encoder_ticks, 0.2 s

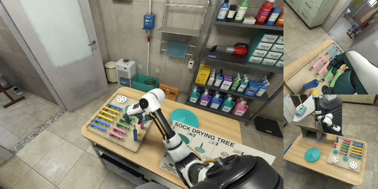R joints 12 17 113 45 -95 -34, 450 -219 201, 0 0 -100, 64 77 0, 38, tips 15 20 125, 24 74 125, 6 73 125, -10 40 66, -22 39 60. Torso joints 440. Base. Head -30 42. Camera 64 -46 790, 64 -37 -67, -50 -87 0
2190,2246,3335,2555,971,1664,38,15,20,125,24,74,125,6,73,125,-10,40,66,-22,39,60,440,0,0,2048,1706,2525

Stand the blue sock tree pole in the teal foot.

2180,2238,3317,2545,990,1645,38,15,20,125,24,74,125,6,73,125,-10,40,66,-21,39,60,440,0,0,2048,1707,2525
